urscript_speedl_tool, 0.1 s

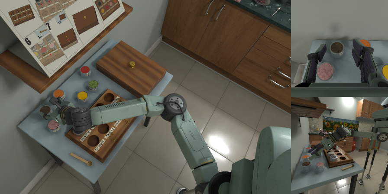R -302 914 436, -69 58 44, 53 -1 85, 67. Base. Camera 1775, 11 86 49, 99 -13 0

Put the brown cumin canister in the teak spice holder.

speedl(in_tool([-0.010, -0.022, 0.056, 0.05, 0.02, 0.00]), a=5)
rq_move(112)
set_base([0.000, 0.000, 0.00])
